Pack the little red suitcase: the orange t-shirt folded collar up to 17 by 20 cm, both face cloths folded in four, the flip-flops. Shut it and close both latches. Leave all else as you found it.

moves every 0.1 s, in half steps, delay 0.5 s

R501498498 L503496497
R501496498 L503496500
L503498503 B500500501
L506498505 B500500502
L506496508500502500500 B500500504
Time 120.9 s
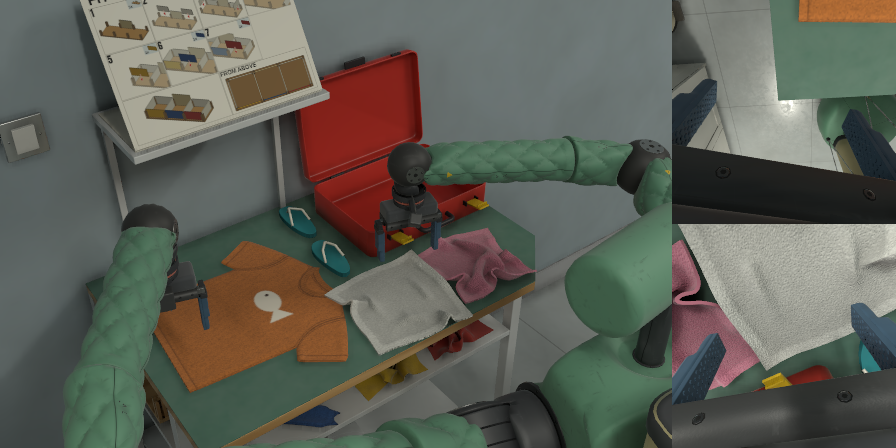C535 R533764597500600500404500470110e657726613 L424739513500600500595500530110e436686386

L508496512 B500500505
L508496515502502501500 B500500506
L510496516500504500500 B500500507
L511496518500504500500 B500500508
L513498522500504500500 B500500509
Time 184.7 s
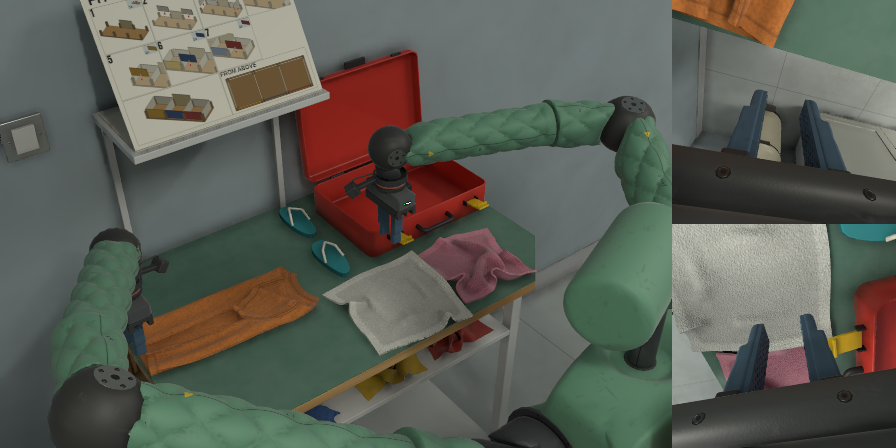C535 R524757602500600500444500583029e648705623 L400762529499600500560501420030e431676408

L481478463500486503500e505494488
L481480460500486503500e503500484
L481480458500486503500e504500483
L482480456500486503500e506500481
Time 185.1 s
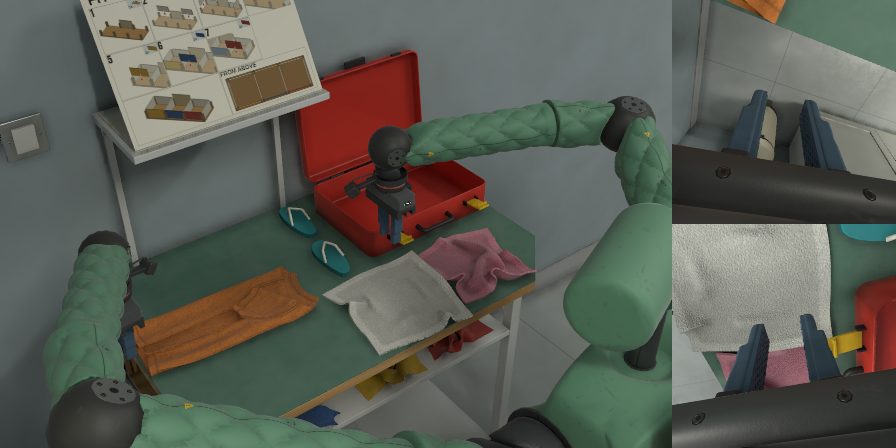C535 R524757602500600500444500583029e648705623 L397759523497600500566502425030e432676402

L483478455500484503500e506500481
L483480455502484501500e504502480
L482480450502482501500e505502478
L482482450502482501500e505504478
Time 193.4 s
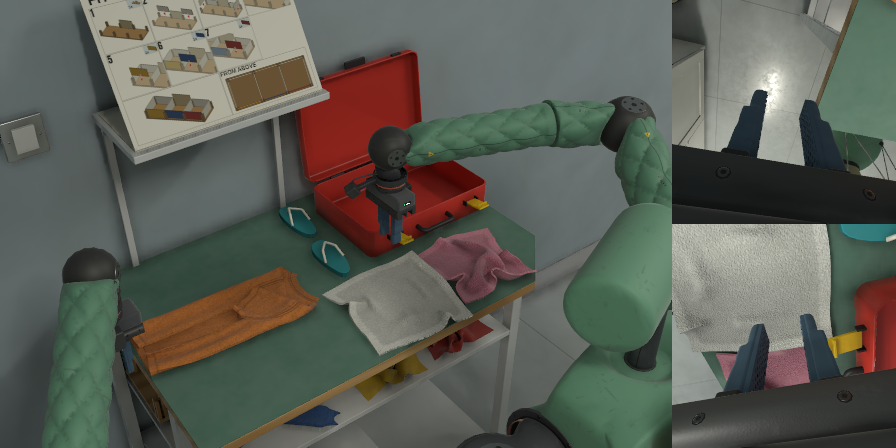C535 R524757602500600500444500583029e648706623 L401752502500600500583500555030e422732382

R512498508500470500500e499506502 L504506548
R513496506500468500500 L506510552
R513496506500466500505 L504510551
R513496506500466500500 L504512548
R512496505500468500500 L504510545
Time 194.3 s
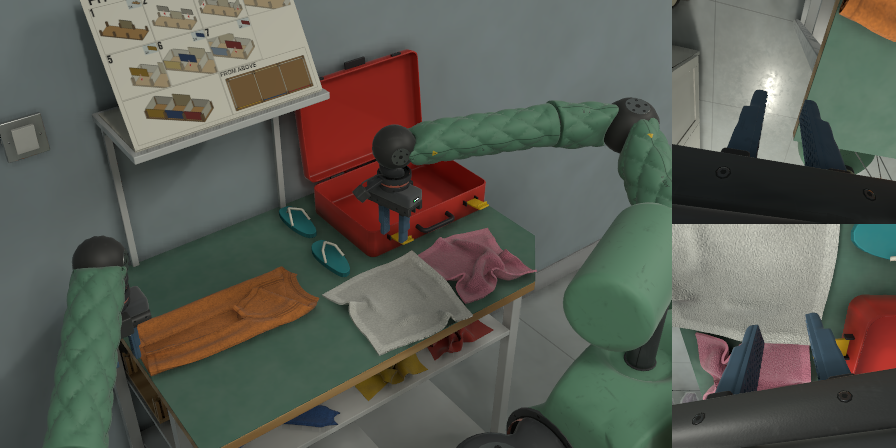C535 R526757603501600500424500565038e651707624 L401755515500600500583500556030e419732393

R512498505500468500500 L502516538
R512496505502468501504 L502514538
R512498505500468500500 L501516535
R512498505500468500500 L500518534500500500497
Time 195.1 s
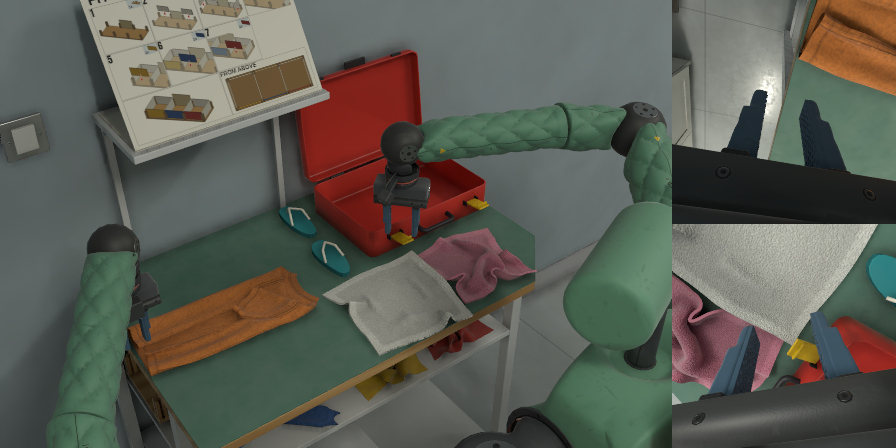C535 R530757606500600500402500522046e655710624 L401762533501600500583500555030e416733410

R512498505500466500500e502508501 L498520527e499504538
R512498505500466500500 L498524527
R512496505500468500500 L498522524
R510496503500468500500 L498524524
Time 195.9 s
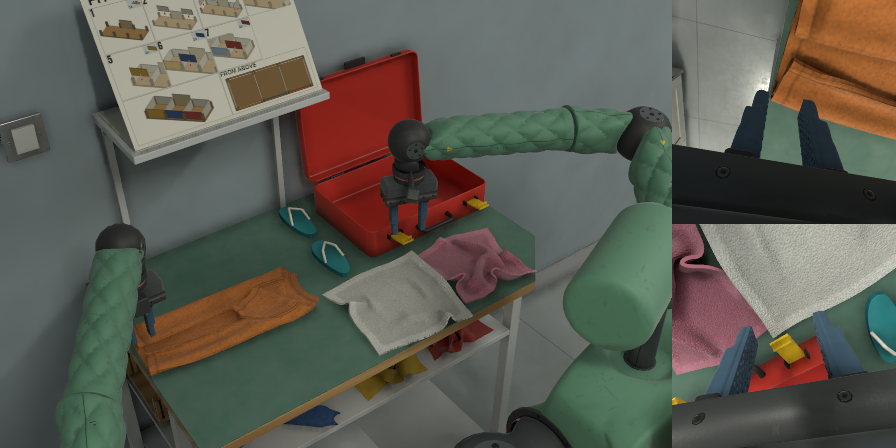C535 R534757609500600500404500471050e659713625 L400772547501600500583500556027e415735423

L502506504
R506496500500498500500 L504500501
L503496500
R501498498
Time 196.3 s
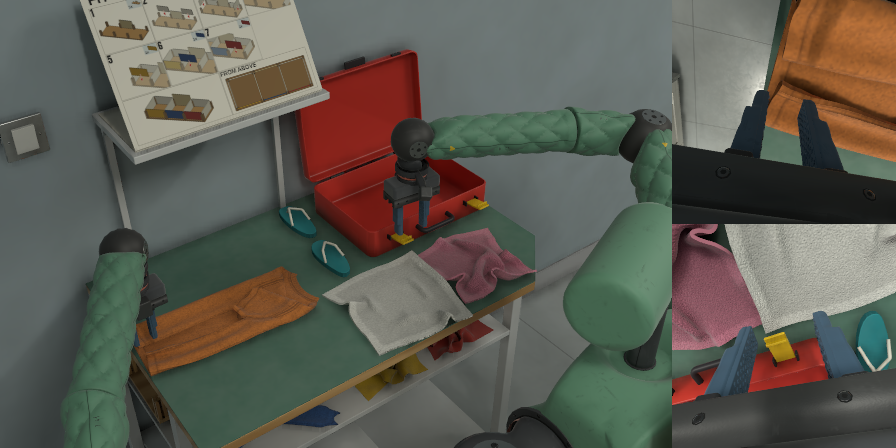C535 R535757609500600500412500452050e661714625 L399778551501600500583500556027e415737426

hold
R503498500
hold
R503498500
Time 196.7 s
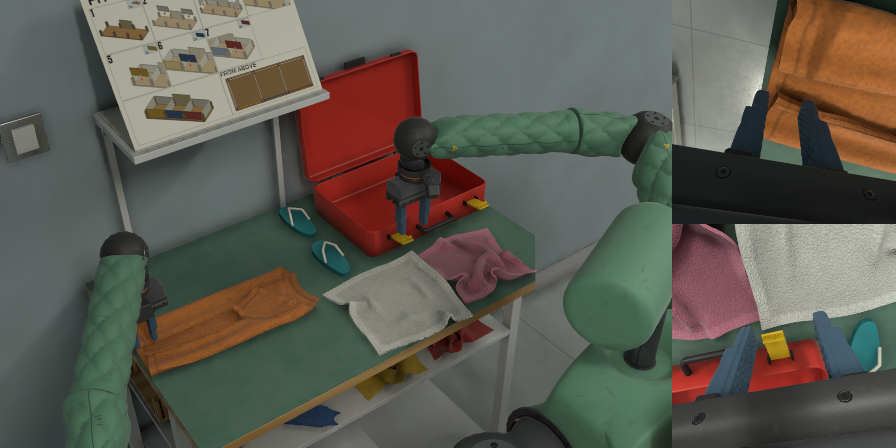C535 R536757610499600500417500444050e662715625 L398781552501600500583500556027e415738427

hold
hold
L504502501499500502503
L506510505499500502504
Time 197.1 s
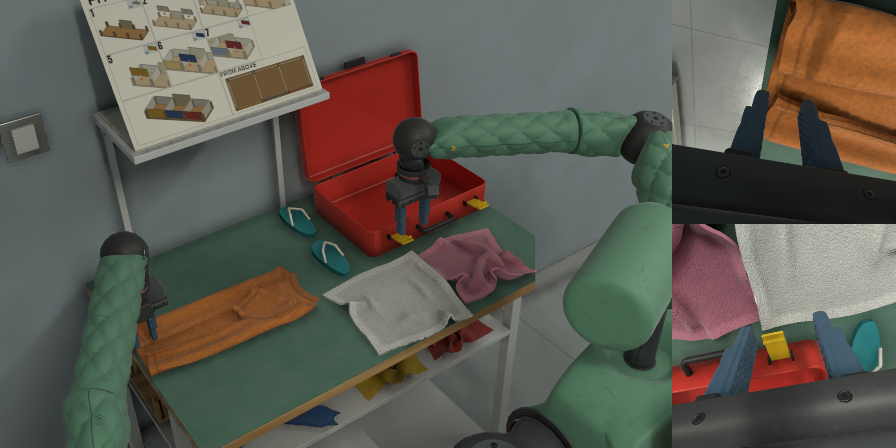C535 R536757610500600500417500445050e661715625 L398781553501600500583499556027e415738427

L508518509
L508524509
L506528505
L504528501e501510511
L503522500
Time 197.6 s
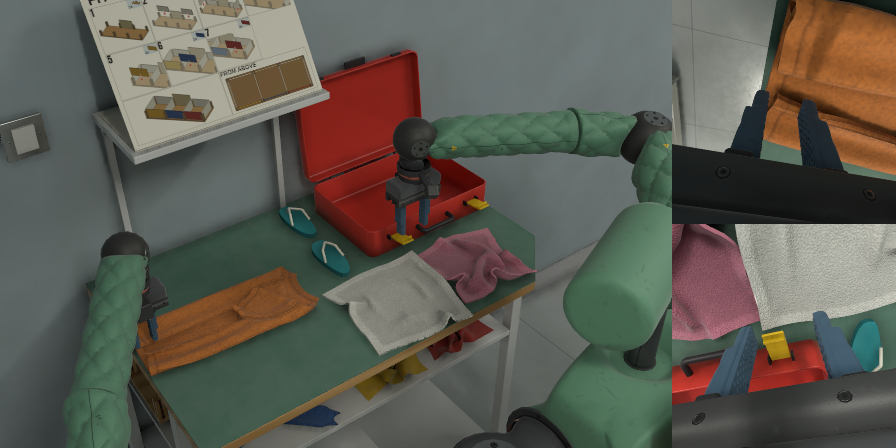C535 R536757610500600500417500445050e661715625 L399781553500600499583500556027e415738427

L503514500
L503508500
hold
hold
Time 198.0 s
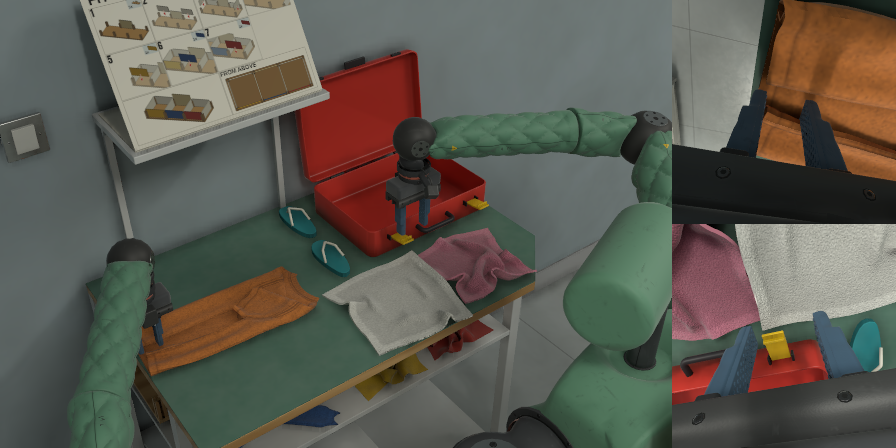C535 R536757610500600500417500445050e661715625 L399788554500600499583500556031e415741429

hold
L504502501
L506502502501500498494
L509502502
L509502502502500501490
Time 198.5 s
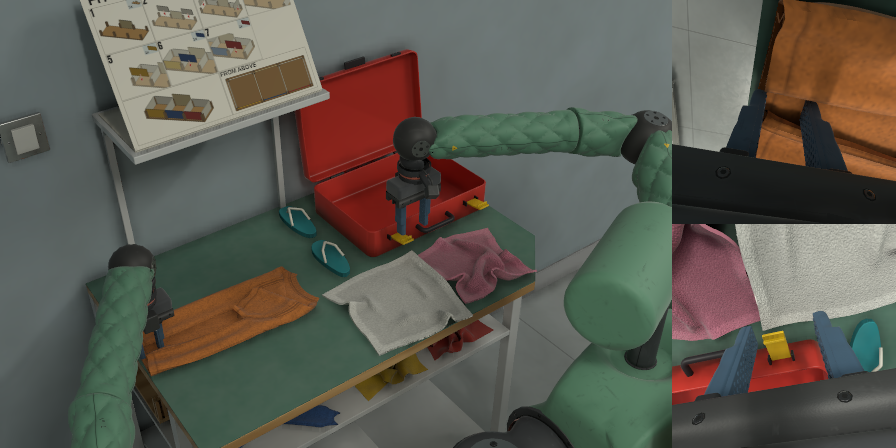C535 R536757610500600500417500445050e661715625 L399790554500600499583501556031e415741429

L510502503502500501492
L510502503500500500490
L509504505
L507502504500500500496
L509502502
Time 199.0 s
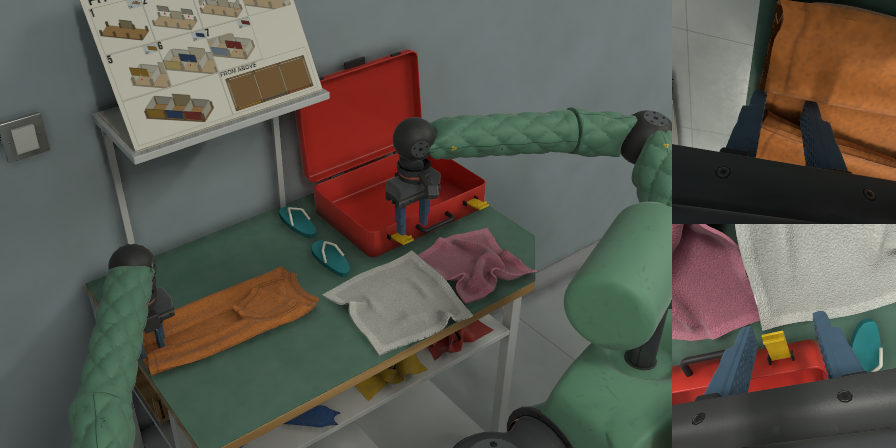C535 R536757610500600500417500445050e661715625 L400790555500600500583500556026e415741429

L509502502
hold
L504502501501500498495
L504502501
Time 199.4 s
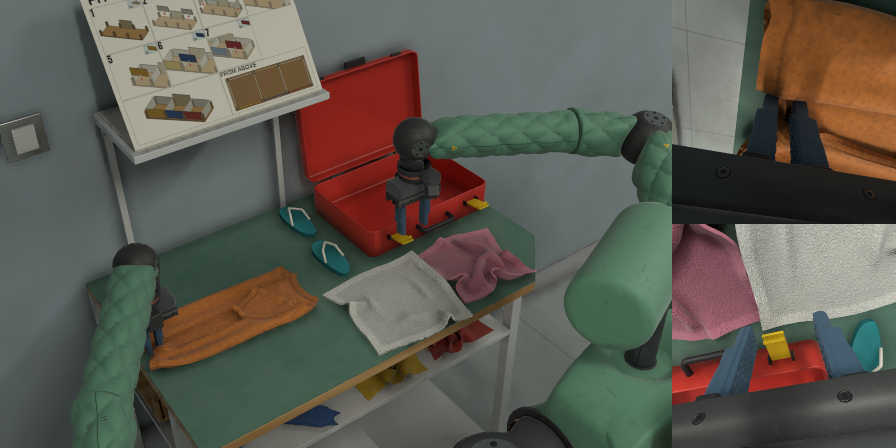C535 R536757610500600500417500445050e661715625 L401790556500600500583500555006e415741430

L504502501500500500500
hold
hold
hold
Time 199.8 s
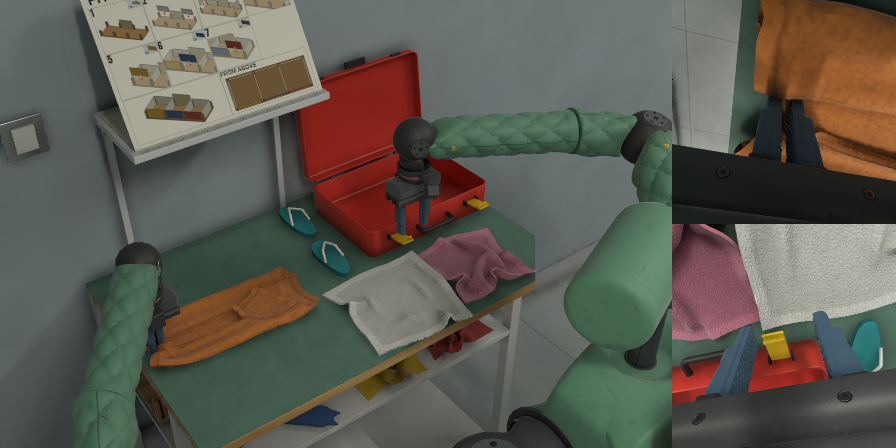C535 R536757610500600500417500445050e661715625 L402790556500600500583500555006e415741430

hold
hold
L504490498
L506474500
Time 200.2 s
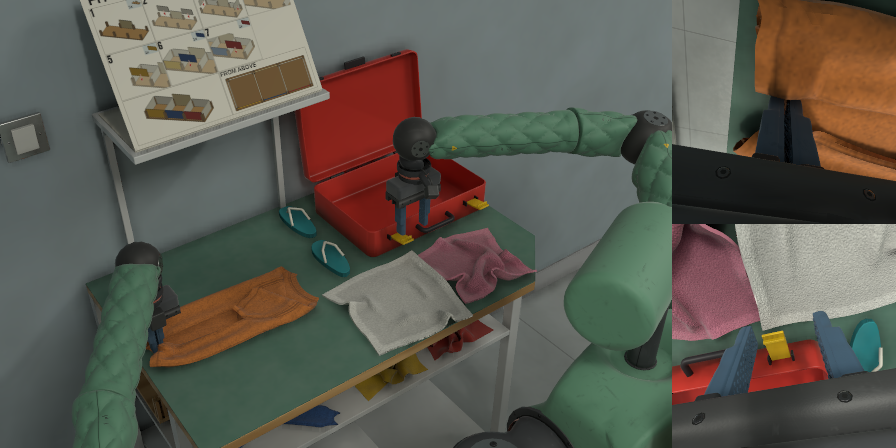C535 R536757610500600500417500445050e661715625 L402790557500600500583500555003e415741430

L506452502
L510438503
L515434507e499480526
L518436510499500502500e502474528
L524440512497500503500e503476534
Re492500501 L530440517496500505500e503482539
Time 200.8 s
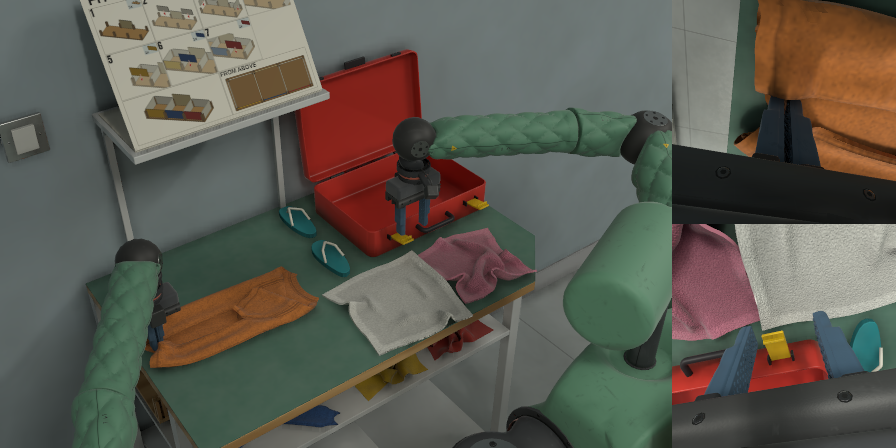C535 R536758610500600500417500445050e661715625 L403787557500600500583500555003e415741430

L536442520496500505500
L542446522497500503500
L543458523499500504500
L545464525498500506500
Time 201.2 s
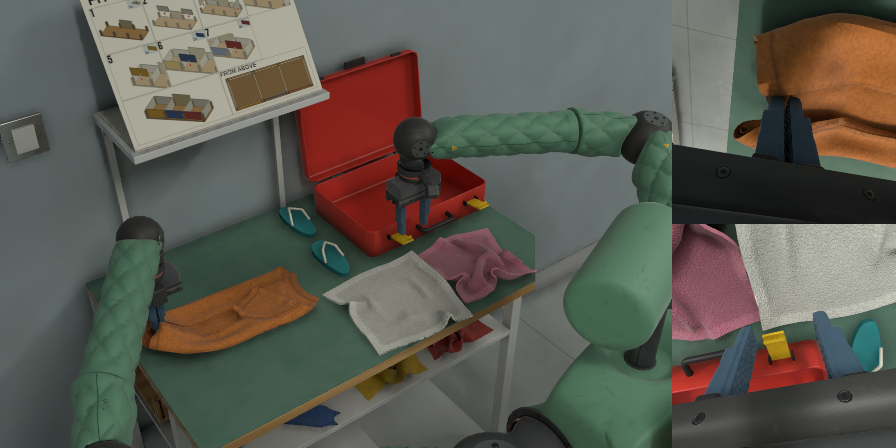C535 R536757610500600500417500445050e661715625 L406773559499600499583501556003e416734433

L548470527495500506500
L549474529494500508500
L551478530495500509500e510486556
L554478532496500507500e513468556
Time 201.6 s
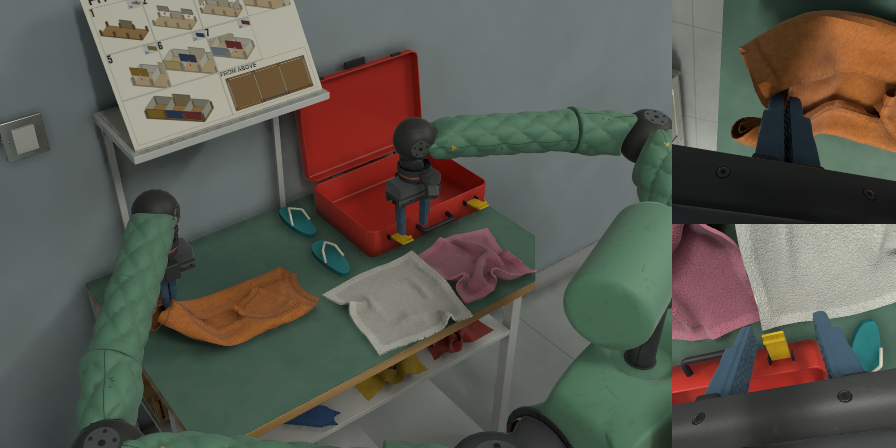C535 R536757610500600500417500445050e661714625 L413764563497600498583504555003e416731438

L555480534496500507500e516456555
L555486531495500506500e517462557
L555490531495500506500e519460558
L552496531495500509500e520464559
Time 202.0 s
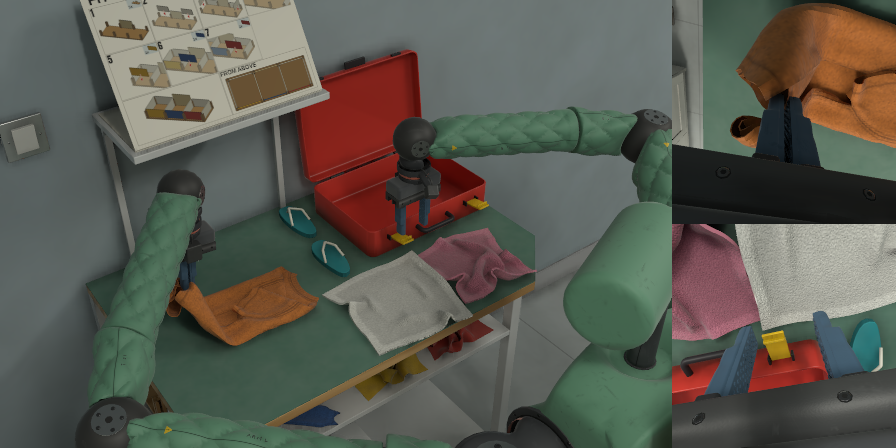C535 R536757610500600500417500445050e661714625 L423758569491599494583511555003e418728449

L552502531495500509500e521476562
L552510528495500509500e522480561
L551516530495500509500e526468562
L552520528495500509500e526478562
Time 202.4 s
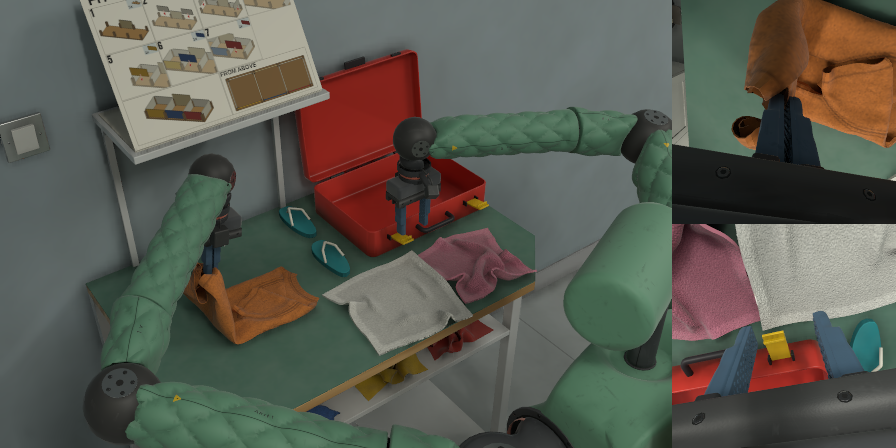C535 R536757610500600500417500445050e661714625 L433756575487599491582516555003e420720455

L550524527494500508500
L548528527494500508500
L546530529494500510500e531484566
L545530525494500510500e534476563
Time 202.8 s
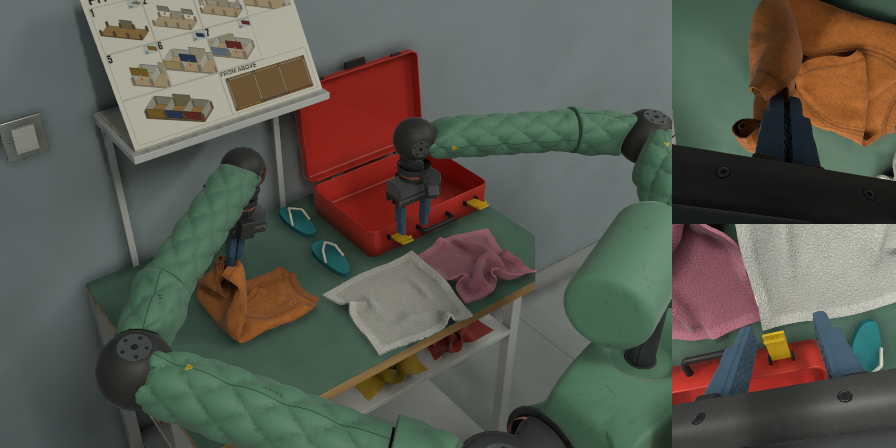C535 R536758610500600500417500445050e661714625 L443758582481597487581523554003e423713465

L542528522495500509500e532488561
L539534522495500509500e528512560
L536540523495502509500e528518560
L536544520495500509500e528522560
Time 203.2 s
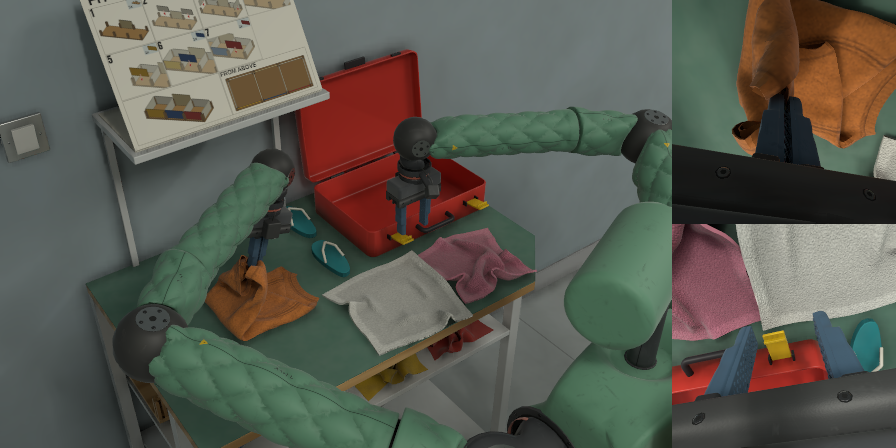C535 R536757610500600500417500445050e661714625 L453763588475595483579530553003e428710475

L533544517495500509500e527524557
L531544516495500509500e527528557
L524538512495500506500e524524546
L515530507496500505500
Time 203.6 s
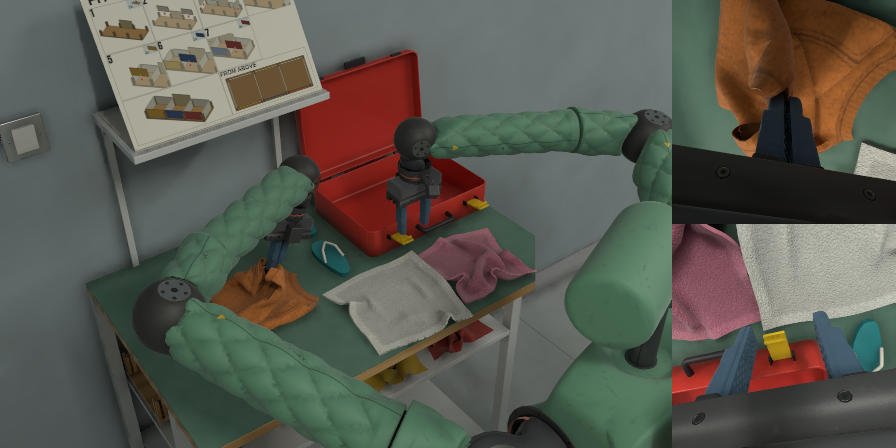C535 R536757610500600500417500445050e661714625 L463772594468592478577539551003e435707488

L507514504
hold
L500496497
hold
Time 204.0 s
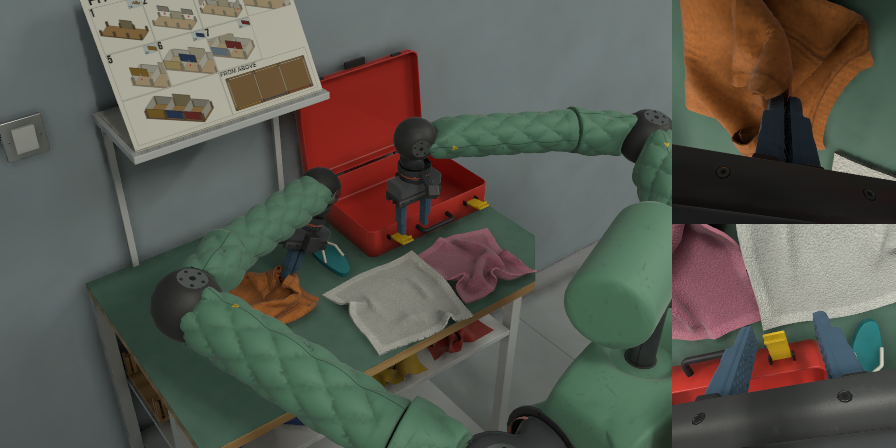C535 R536757610500600500417500445050e661714625 L469782598462589475574545550003e439710497

hold
hold
L497498497
hold
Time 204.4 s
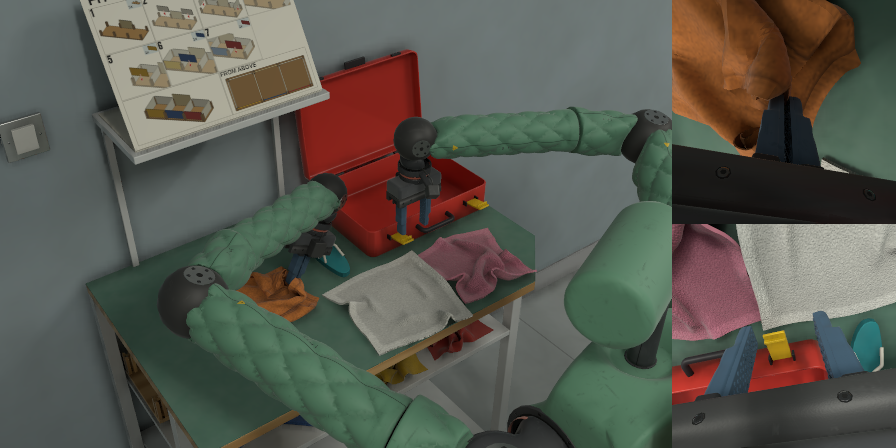C535 R536757610500600500417500445050e661714625 L470784599461589474574546549003e440710499

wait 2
L501496498497500503510e513498519
L504494501498500506513e521486525
L510492503498500506500e524484528
L516492506497500503504e525486529
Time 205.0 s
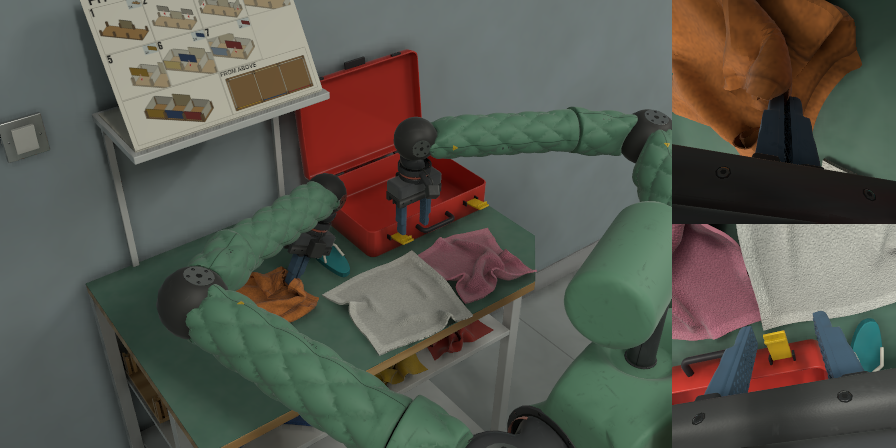C535 R536758610500600500417500445050e661714625 L469784599461589474574546549003e440711499

L521490510e525492532
L522488514
L516492509
hold
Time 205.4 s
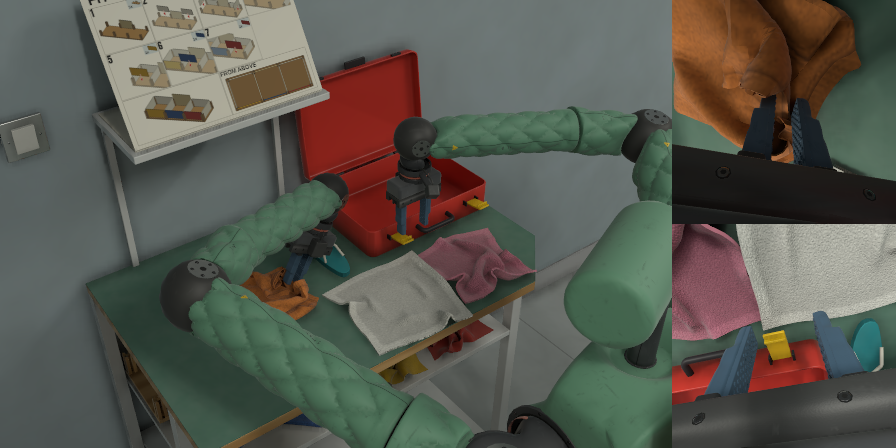C535 R536758610500600500417500445050e661714625 L470784599459587473572549549016e442708500

hold
hold
hold
hold
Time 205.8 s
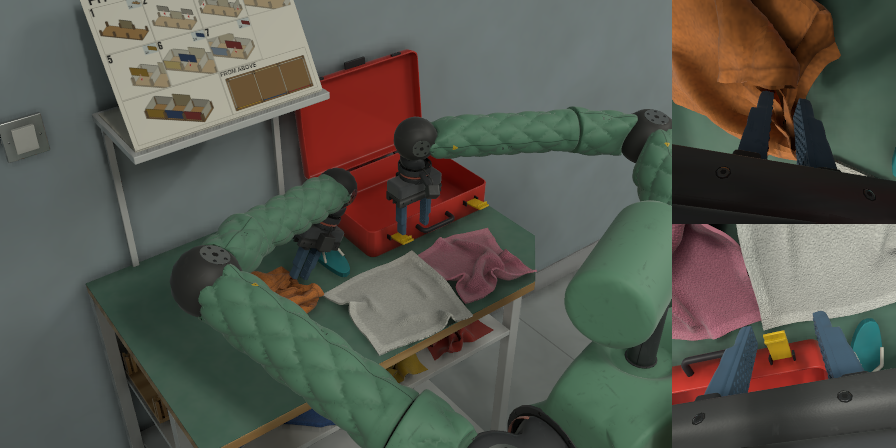C535 R537757610500600500417500445050e661714625 L474782602458587472572550548020e446704504

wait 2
L509480502505500494503
L516460509509500487506
R500496497 L515440507514500480500
L508430499518500473504e477494465
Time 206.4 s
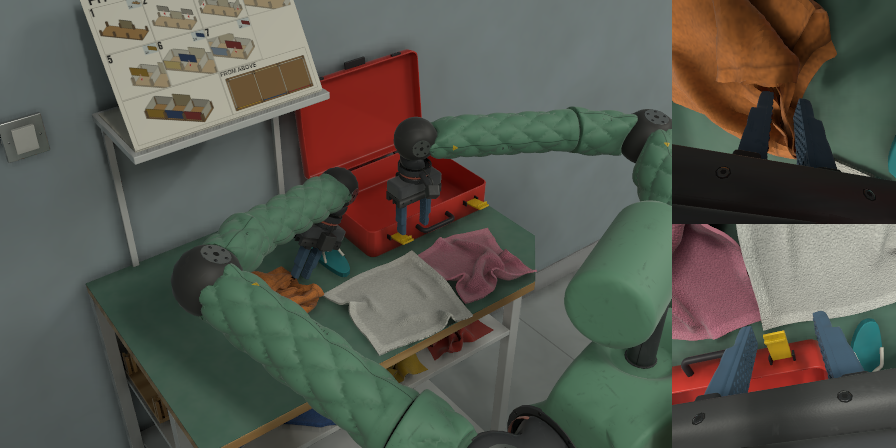C535 R537757610500600500417500445050e661714625 L474782602459587472572550548020e446704505

L491424479520500470500
L472422458520500470504
L455426438520500470500
L447438429519500471500
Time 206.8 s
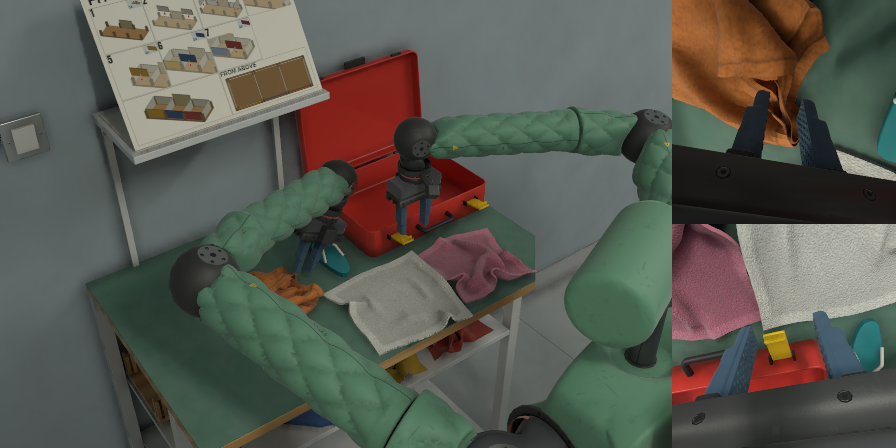C535 R536758610500600500417500445050e661714625 L476777603464590476575544550026e445704503

L447456426515500476500e449524396
L449472428511500481500e458524404
L450484426508500488500e467520415
L451490427501500496503e476516427
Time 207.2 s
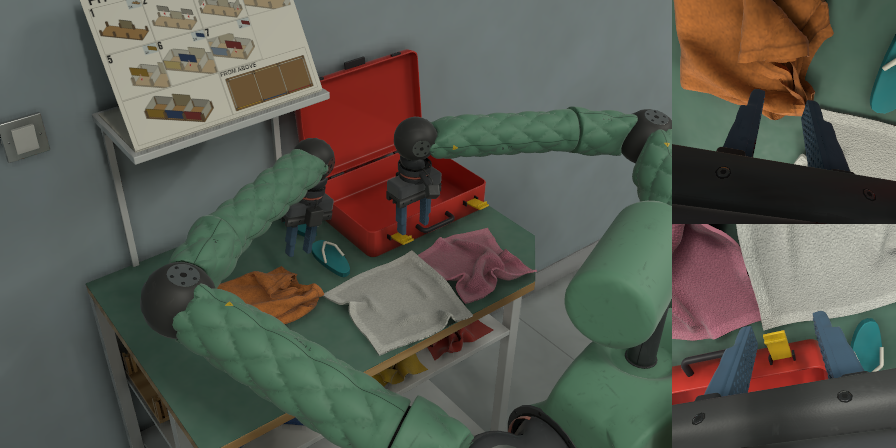C535 R536757610500600500417500445050e661714625 L472760596486599491582517555034e433702483

L450492423e479516429
L451490422e481516429
L452492420e484516429
L451492419e485520425
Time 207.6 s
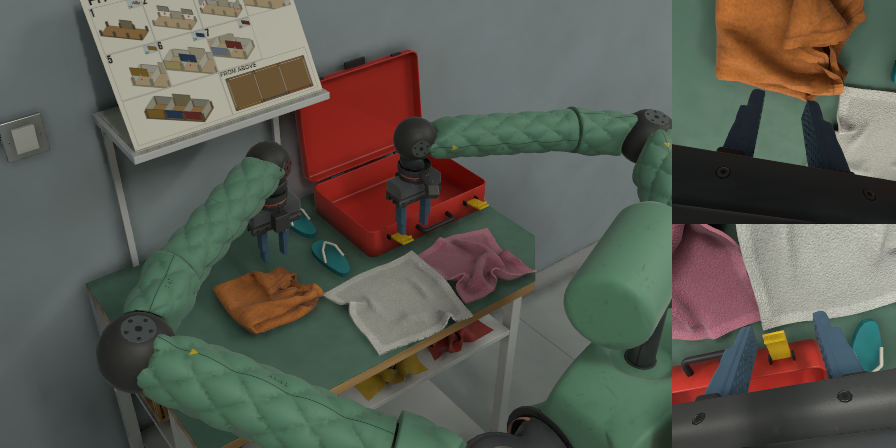C535 R536757610500600500417500445050e661714625 L462754583499600500583501555034e425704465

L449494415e488520422
L452494415500500500500e491522424
L450494413e493522421
L450494410e497518416
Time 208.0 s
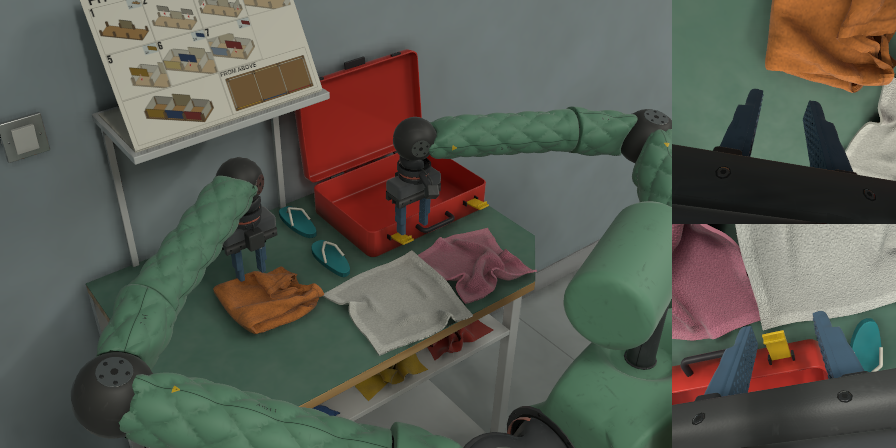C535 R536757610500600500417500445050e661714625 L452753568500600500583500555037e421707447

L450496405
L453494407
L461496422
L473496443
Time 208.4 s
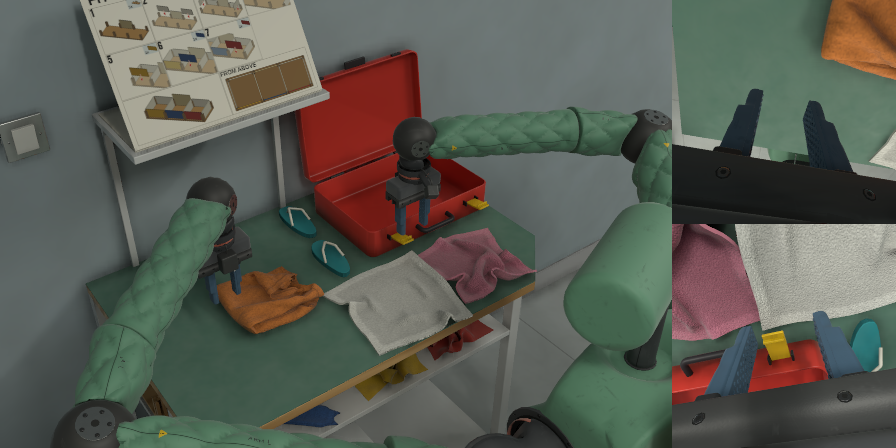C535 R536757610500600500417500445050e661714625 L439752548500600500583500555037e418712423

L486498470
hold
hold
L503496500
